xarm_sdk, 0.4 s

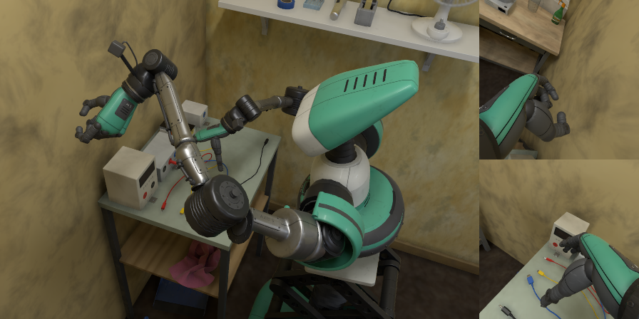R 452 -18 993, 1 39 -92, 97 21 9, 96, tips 15 -12 123, 21 106 124, 4 106 125, -13 107 122, -28 104 102. L 625 260 1294, 88 7 -46, 27 -88 39, 14, tips 17 -27 107, 17 -67 108, 6 -44 74, -10 -40 66, -22 -39 60. Base. Camera 69 861 1901, 21 -70 -68, -94 -34 6
right.set_servo_cartesian([452.3, -18.1, 993.0, 174.2, -22.2, 104.2])
right.set_gripper_position(850)
right.move_thumb(14.9, -12.0, 123.1)
right.move_index(21.1, 105.7, 124.2)
right.move_middle(4.0, 106.4, 125.3)
right.move_ring(-12.5, 106.7, 121.6)
right.move_little(-28.1, 104.4, 102.2)
left.set_servo_cartesian([625.5, 260.0, 1293.9, 140.0, -53.0, 50.9])
left.set_gripper_position(122)
left.move_thumb(17.4, -26.8, 106.5)
left.move_index(17.2, -67.4, 107.6)
left.move_middle(6.4, -43.8, 74.2)
left.move_ring(-9.7, -40.3, 65.6)
left.move_little(-21.7, -39.5, 59.6)
base.move(0.0, 0.0, 0.0)

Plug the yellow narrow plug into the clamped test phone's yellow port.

right.set_servo_cartesian([456.1, -19.6, 995.8, 172.6, -21.5, 104.9])
right.move_index(21.1, 105.6, 124.2)
right.move_ring(-12.6, 106.7, 121.6)
left.set_servo_cartesian([625.4, 260.0, 1293.7, 140.0, -53.0, 50.9])
left.set_gripper_position(124)
left.move_thumb(16.6, -26.8, 106.3)
left.move_index(16.9, -67.5, 107.5)
left.move_middle(6.4, -43.9, 73.8)
left.move_little(-21.1, -39.2, 59.2)
base.move(0.1, 0.1, 0.0)
